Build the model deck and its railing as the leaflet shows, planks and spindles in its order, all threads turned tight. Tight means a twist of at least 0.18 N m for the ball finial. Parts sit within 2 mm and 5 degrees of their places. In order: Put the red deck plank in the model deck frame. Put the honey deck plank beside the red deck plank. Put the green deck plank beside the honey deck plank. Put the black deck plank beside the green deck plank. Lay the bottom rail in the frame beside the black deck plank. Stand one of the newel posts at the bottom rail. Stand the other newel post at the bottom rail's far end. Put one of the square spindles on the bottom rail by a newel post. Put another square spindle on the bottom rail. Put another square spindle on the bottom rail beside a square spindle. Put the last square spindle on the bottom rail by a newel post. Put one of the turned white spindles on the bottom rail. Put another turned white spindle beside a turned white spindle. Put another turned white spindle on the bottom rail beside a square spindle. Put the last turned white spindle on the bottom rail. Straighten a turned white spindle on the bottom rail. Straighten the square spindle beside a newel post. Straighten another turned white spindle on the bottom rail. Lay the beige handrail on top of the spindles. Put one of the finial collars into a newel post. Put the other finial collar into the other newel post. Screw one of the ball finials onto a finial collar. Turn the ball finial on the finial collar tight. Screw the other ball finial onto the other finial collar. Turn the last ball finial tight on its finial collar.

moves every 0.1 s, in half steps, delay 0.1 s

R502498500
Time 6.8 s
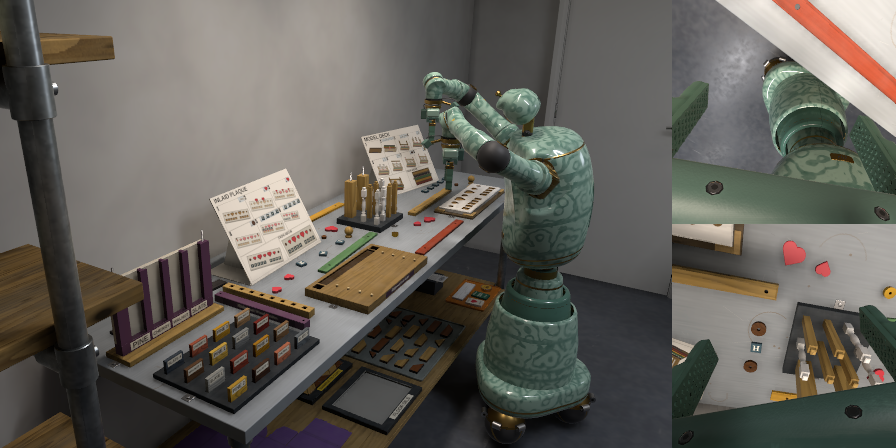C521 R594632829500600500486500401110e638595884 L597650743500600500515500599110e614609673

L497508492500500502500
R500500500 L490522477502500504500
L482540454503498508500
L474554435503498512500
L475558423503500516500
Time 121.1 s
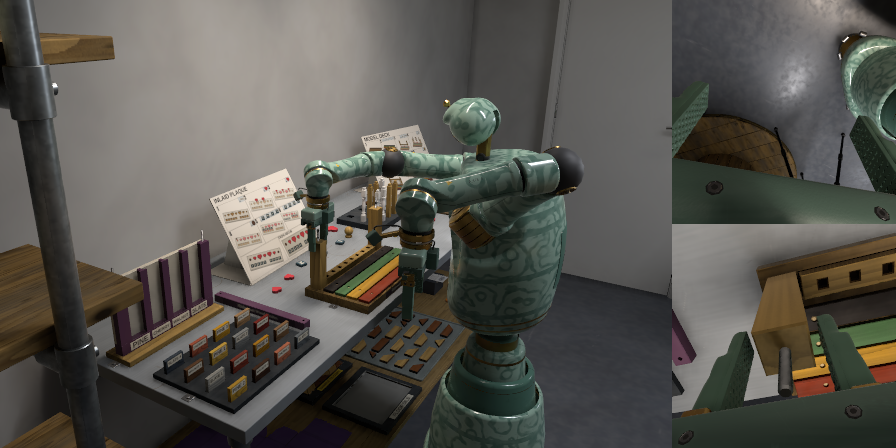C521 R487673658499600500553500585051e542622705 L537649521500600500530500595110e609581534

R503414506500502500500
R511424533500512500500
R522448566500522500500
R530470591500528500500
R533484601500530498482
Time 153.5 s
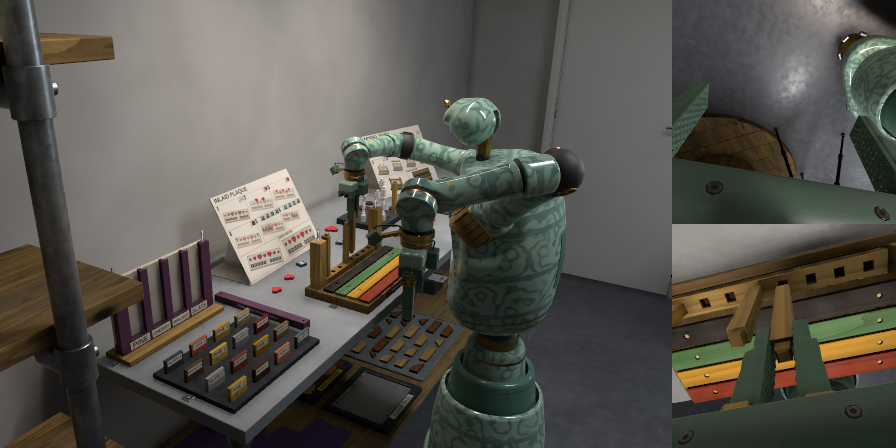C521 R513666700499600502552499585015e560620755 L537649521500600500530500595110e609582533

R500514500
R500526500498502500500
R502526502
R502520502
R502518500
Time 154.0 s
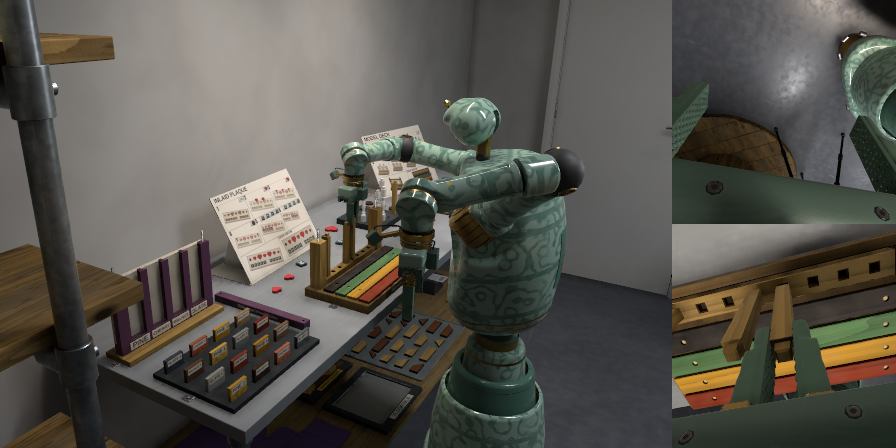C521 R513671701499600501553500585015e560623756 L537649521500600500530500595110e609582533

R502518498
R500510500
hold
hold
R502504500500500500511
hold
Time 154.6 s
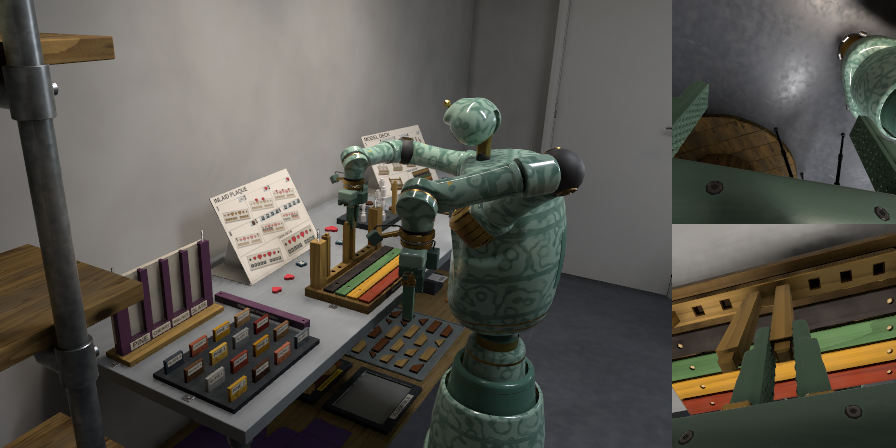C521 R513674700499600501553500585015e560624756 L537649521500600500530500595110e609582533

R500500500
hold
hold
hold
R500476500
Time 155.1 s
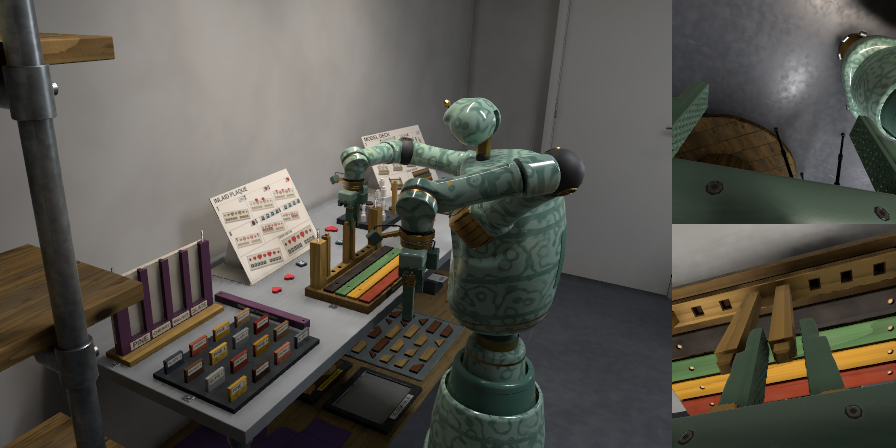C521 R513674700499600501553500585026e560625756 L537649521500600500530500595110e609582533

R502452504500502500500
R507432517500508500500
R515428535500518500506
R526446565500528500500
R536474590500534500500
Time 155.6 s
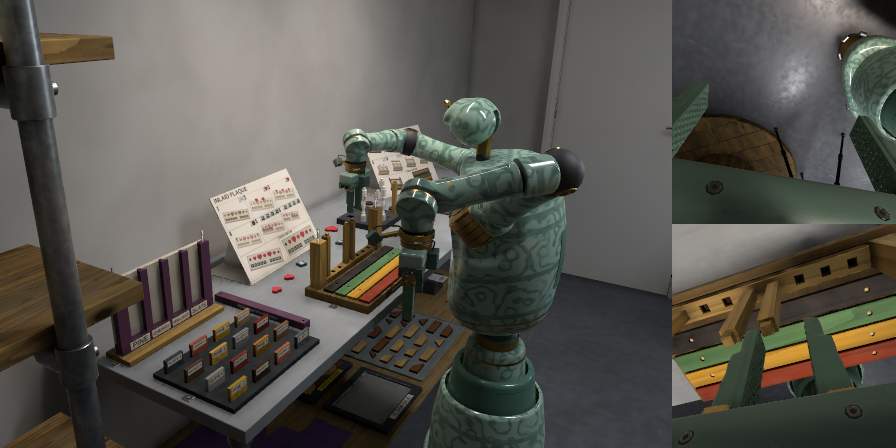C521 R515660706498600501561500579032e563617758 L537649521500600500530500595110e609582533

R539490600500534498500
R539494602500534498500
R539498602500534500500
R541500602500534500500
R543500602500532498500
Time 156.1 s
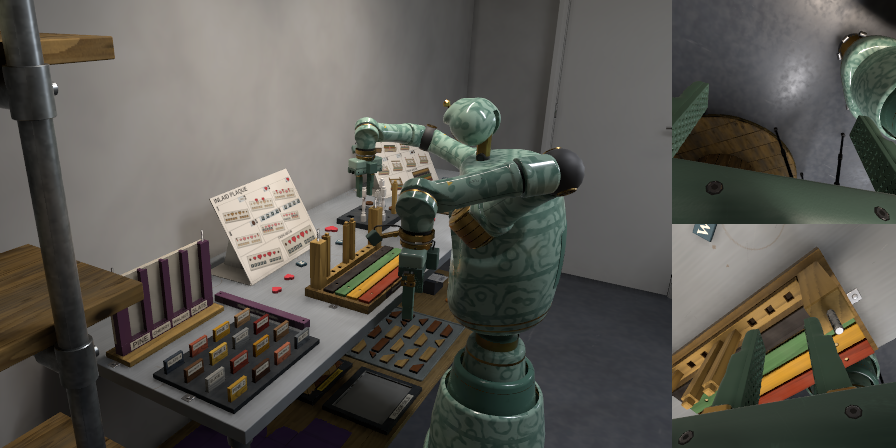C521 R525657734498600500583501555032e582617773 L537649521500600500530500595110e609582533

R541500602500532498500
R539500602502534498500
R541500602502532498500
R541500604500532500500
R541500604500534500500
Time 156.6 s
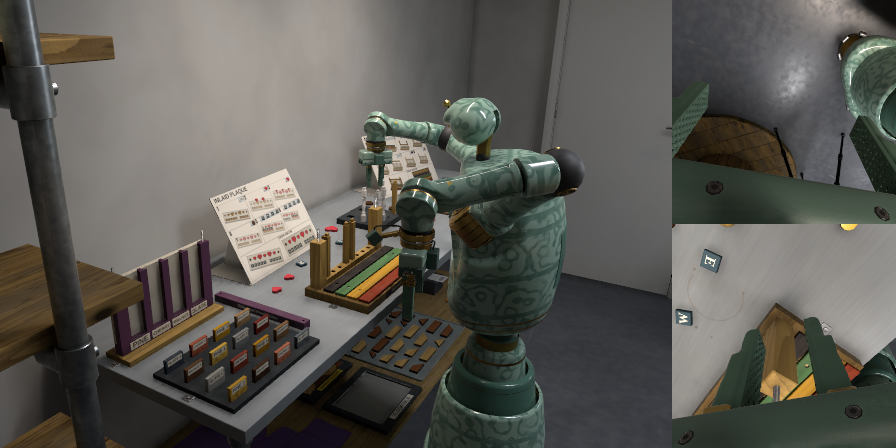C521 R536657762499600500596501527032e602619781 L537649521500600500530500595110e609582533

R541502602502534498500
R539502602502532498500
R539500602502532500500
R541500604502532500500
R541500604502534498500
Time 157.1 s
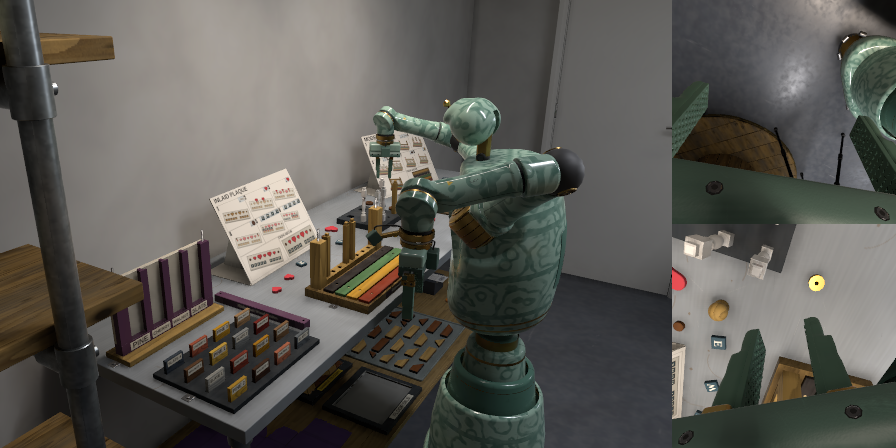C521 R546657790499600500600501496032e615621784 L537649521500600500530500595110e609582533

R541500604502534498500
R539504602502534498500
R541510602502536498500
R539520598502538500500
R534530589502536500500
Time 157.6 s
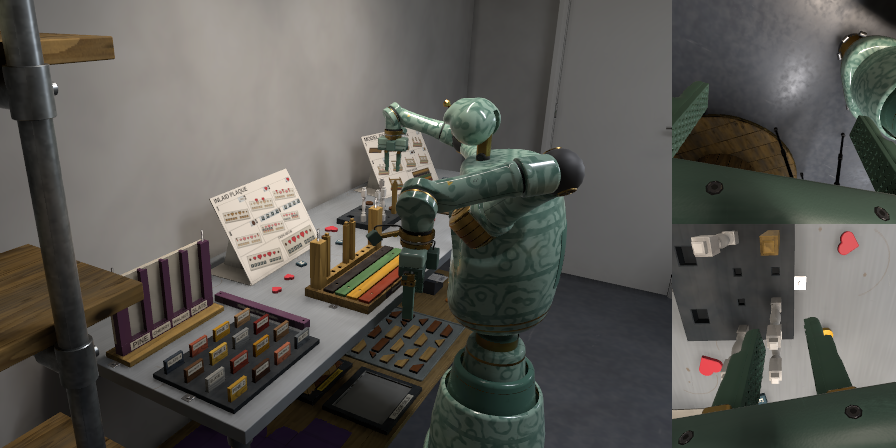C521 R556659818500600499593500463032e617622784 L537649521500600500530500595110e609582533

R523538558502526498500
R510538527504516498500
R501524508
R500508502502502500500
hold
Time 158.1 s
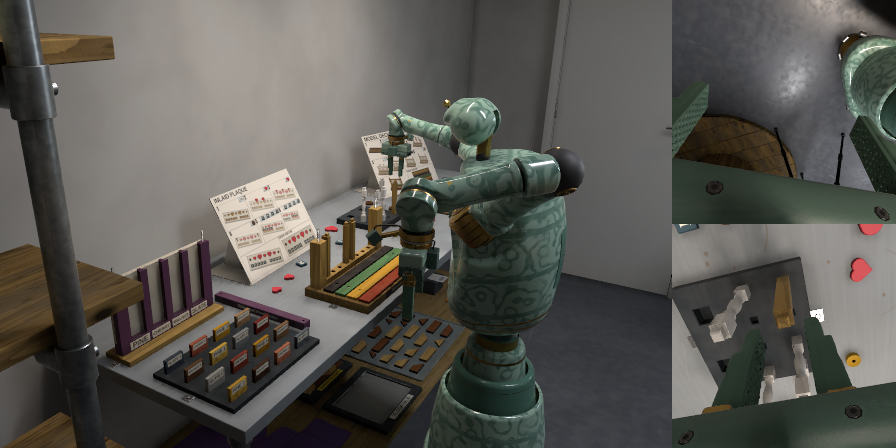C521 R560667829500600500585500448032e615624784 L537649521500600500530500595110e609582533

hold
R500512498
R500528498
R500542500
R500548500
R500540500
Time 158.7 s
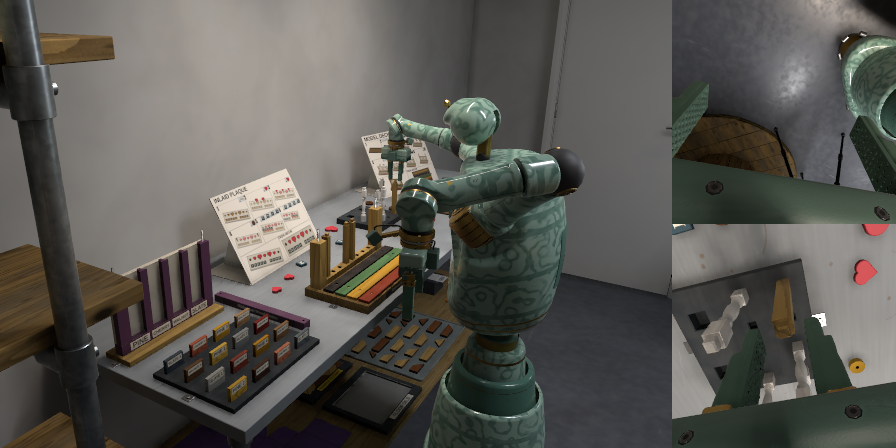C521 R560673829500600500585500447032e616626784 L537649521500600500530500595110e609582533

R500526500
R500512500
hold
R502500500
R502500498500500500477
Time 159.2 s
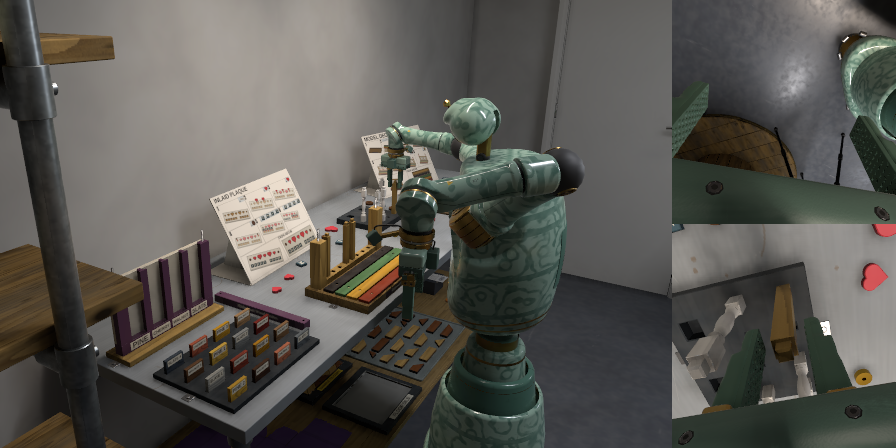C521 R560679829500600500585500447032e616628784 L537649521500600500530500595110e609582533

hold
hold
hold
R500496500500500500493
R500482500
R500466500
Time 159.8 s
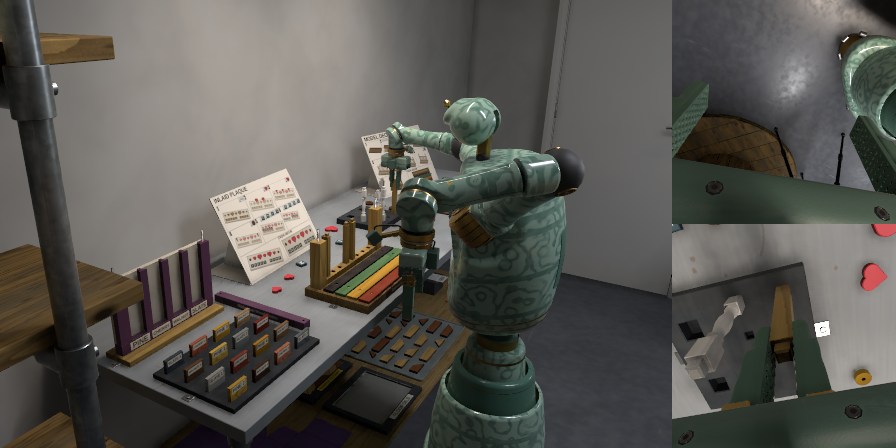C521 R560679829500600500585500447015e617628784 L537649521500600500530500595110e609582533

R500460500
R500462500
R500476500
hold
hold
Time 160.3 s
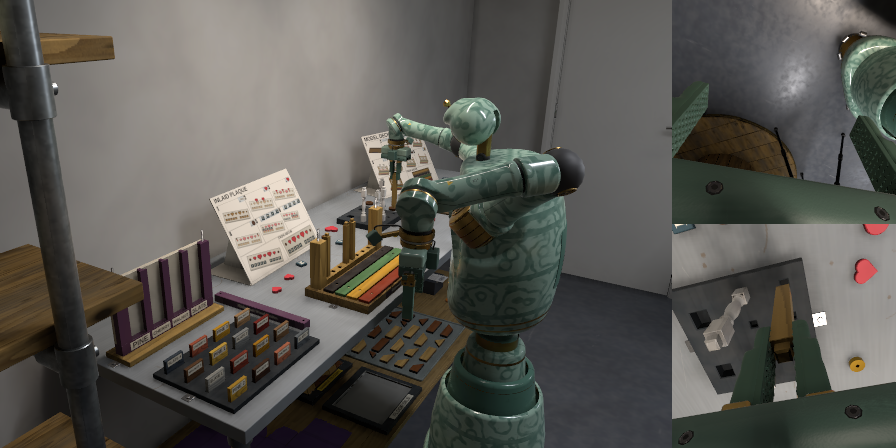C521 R560671829500600500585500447015e616626784 L537649521500600500530500595110e609582533

hold
hold
R503480488500488500500
R506456474500474498500
R504434456500460496500
R499422440499452494500
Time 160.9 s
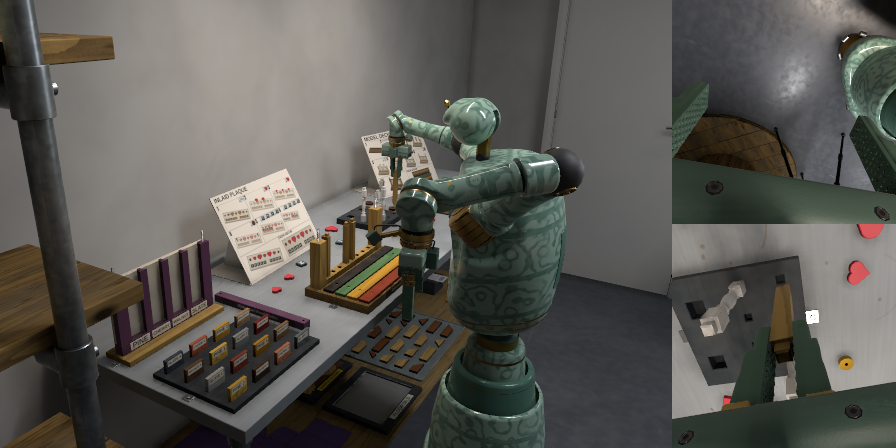C521 R560666826501600501590500456015e618624784 L537649522500600500530500595110e609582533

R492424427498452496500
R481432416498454498500e507472495
R472446407498460500500e498472496
R465460402496468502500e490478497
R457474402496476504500
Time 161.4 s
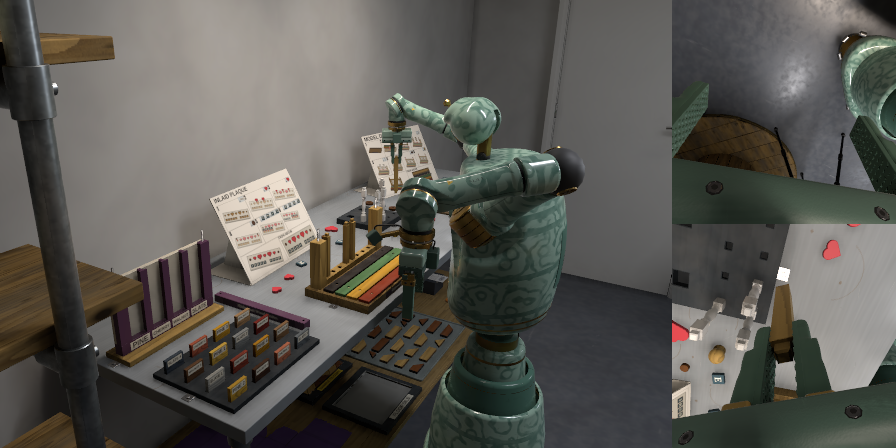C521 R557648806502600502600498497015e621618783 L537649521500600500530500595110e609582533

R451484401497480508500
R449492399497484508500
R447498399497488508500
R445500399497490508500
R445500399497490510500
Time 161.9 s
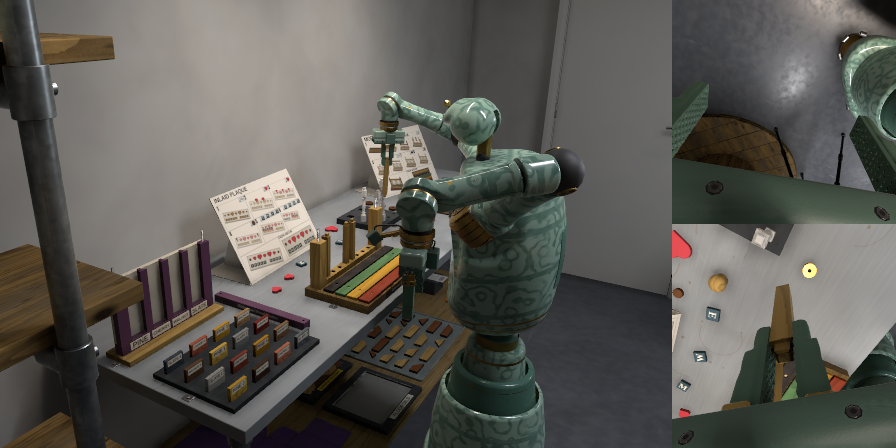C521 R545644779497600501599503514015e614616783 L537649521500600500530500595110e609582533

R447500399497490510500
R447500399499490508500
R445500401499490508500
R447502399499486508500
R453514397499478506500
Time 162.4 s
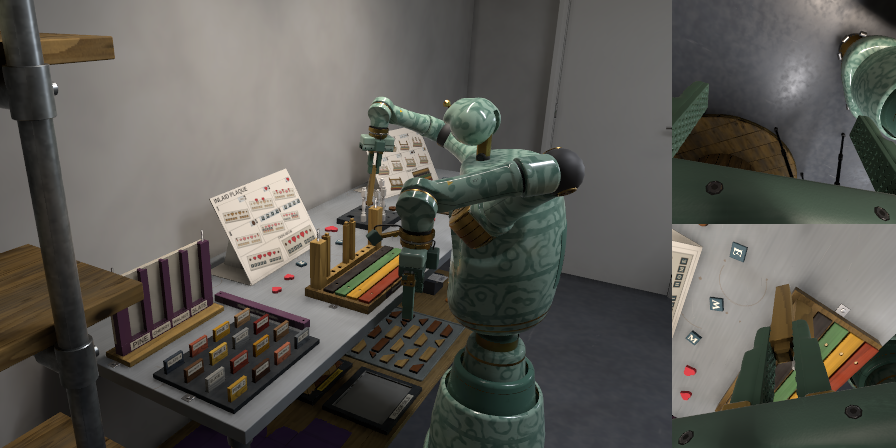C521 R531644752489599500597510524015e598615780 L537649521500600500530500595110e609582533

R463526402502466502500
R479544416504450496500
R498562434507436491500
R514568455505430486500
R524566474503434486500
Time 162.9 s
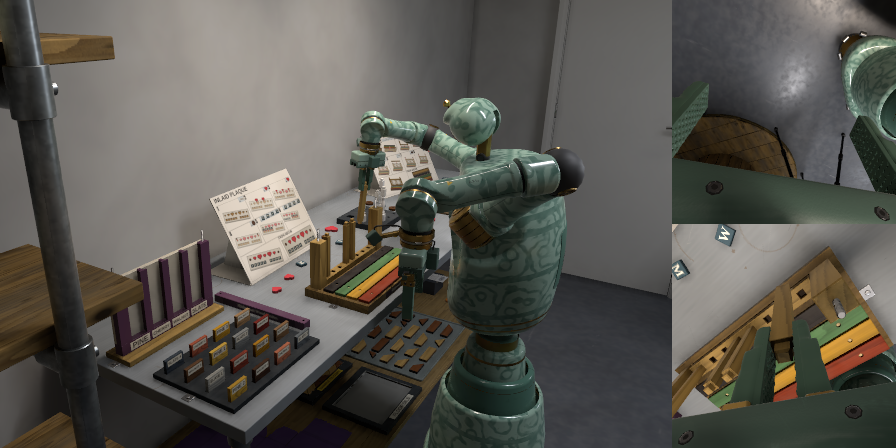C521 R524653728491600501580507559015e582617773 L537649521500600500530500595110e609582533

R521554486501452490500
R514540495501474494500
R508522499500490496500
hold
R500498500500500500500
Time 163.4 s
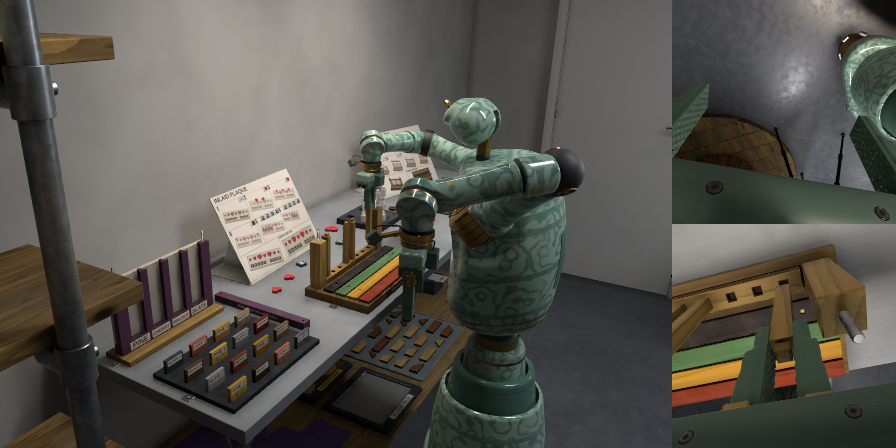C521 R528667725499600501553500585015e581622773 L537649521500600500530500595110e609582533

hold
R500502500
R500512500
R500524500500498500500
R500524500
R502520500
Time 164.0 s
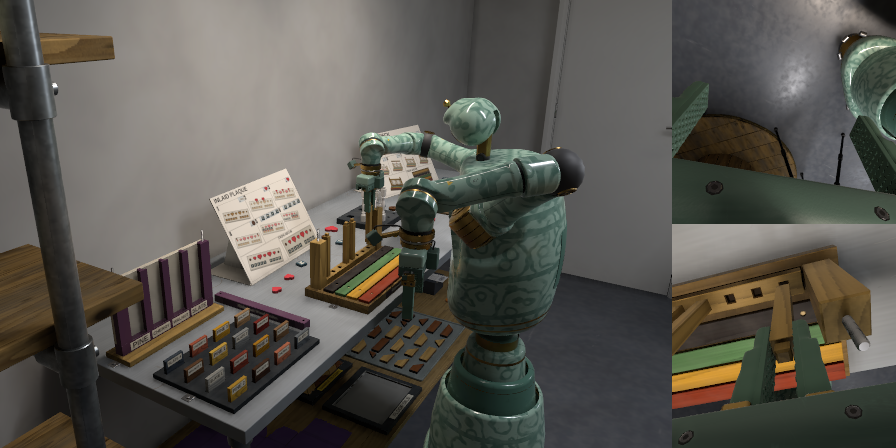C521 R528669725499600501553500585015e581623773 L537649521500600500530500595110e609582533

R502518500
R502518500
R500512500
hold
hold
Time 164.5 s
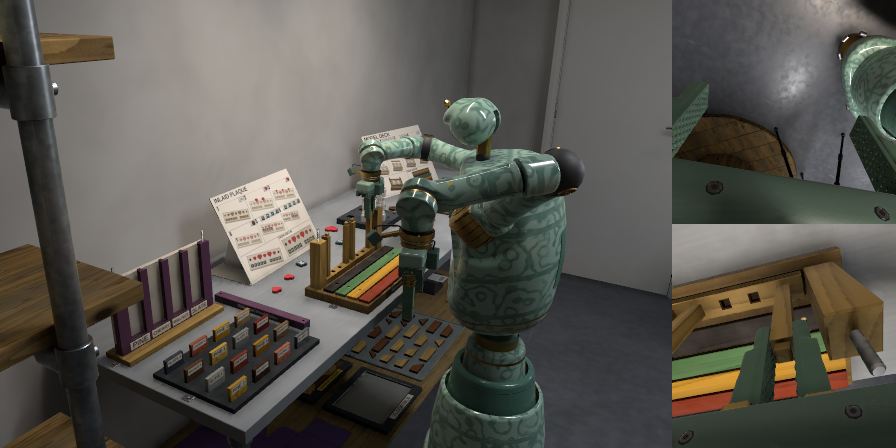C521 R528674725499600501552500585015e581626774 L537649521500600500530500595110e609582533

hold
R500502500500500500511
hold
hold
hold
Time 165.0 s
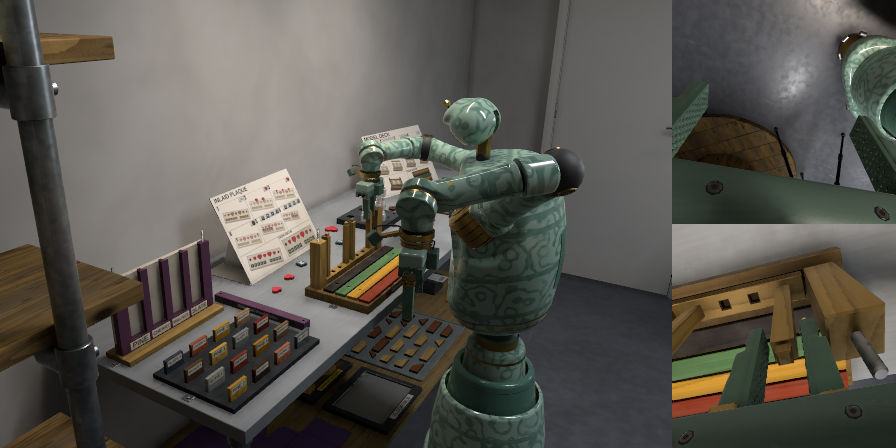C521 R528674725499600501552500585026e581626774 L537649521500600500530500595110e609582533

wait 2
R500478500
R500454500500502500500
R502428502500510500500
R503412512500520500506
R509416539500538500500
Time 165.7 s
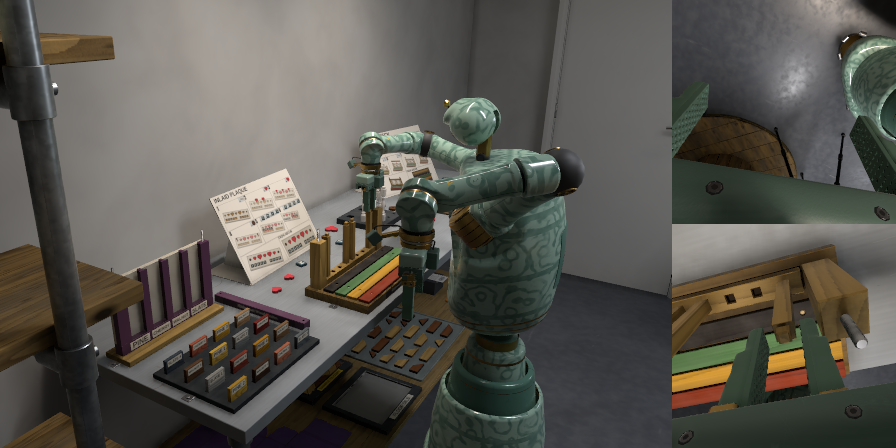C521 R528665725499600501555500583026e581621773 L537649521500600500530500595110e609582533

R514434568500556500500
R518458588500560500500
R519474598500556500500
R519486602500552500500
R521494602500550498500
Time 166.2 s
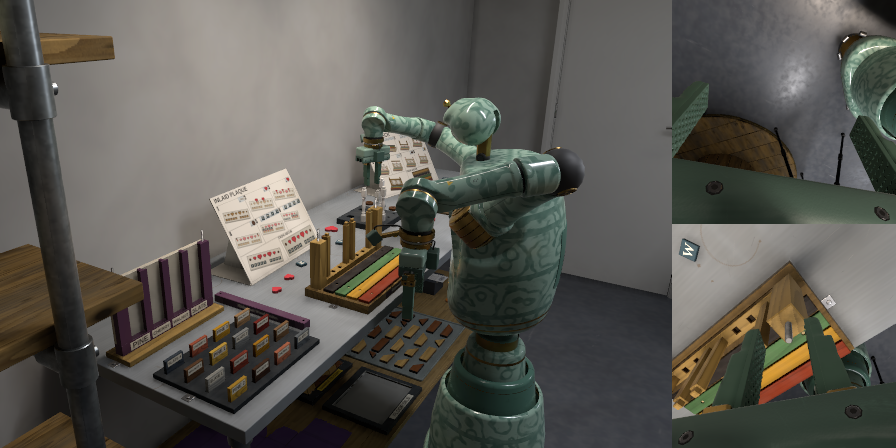C521 R531649744499600500587501549032e592615778 L537649521500600500530500595110e609582533

R521502602500548498500
R521504602502546500500
R521510604502548500500
R521514600502548498500
R519524600502552498500
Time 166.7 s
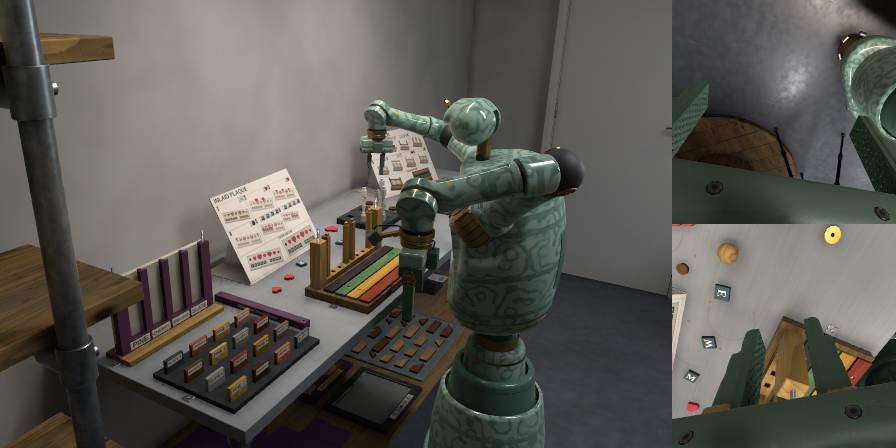C521 R536649772499600499600501505032e605617782 L537649521500600500530500595110e609582533

R518534596502554500500
R517552584502556500500
R514564566502556500500
R509560537502538500500
R503546514502520500500
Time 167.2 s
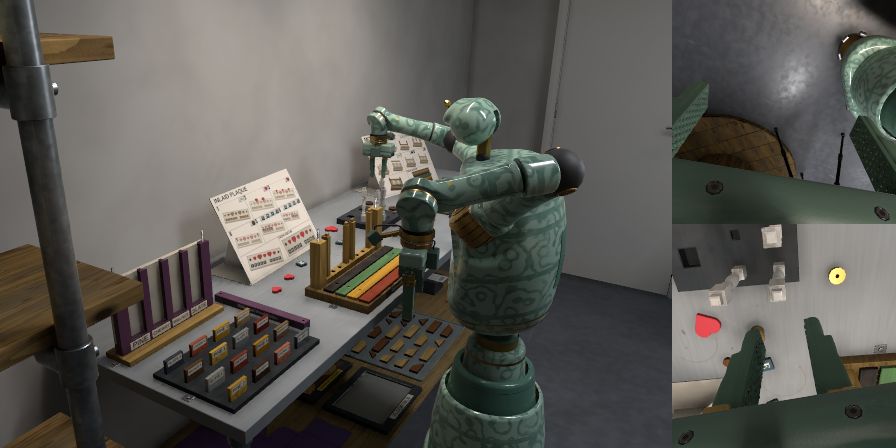C521 R540661795500600499589500455032e609622783 L537649521500600500530500595110e609582533

R500526502
hold
hold
hold
R500512500
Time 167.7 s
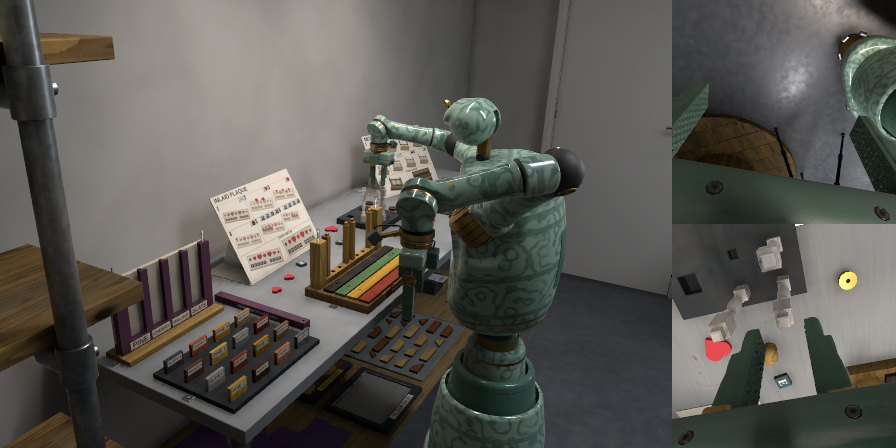C521 R540667797500600500585500448032e610625783 L537649521500600500530500595110e609582533

R500528500
R502542500
R502548500
R500542498
R500528498
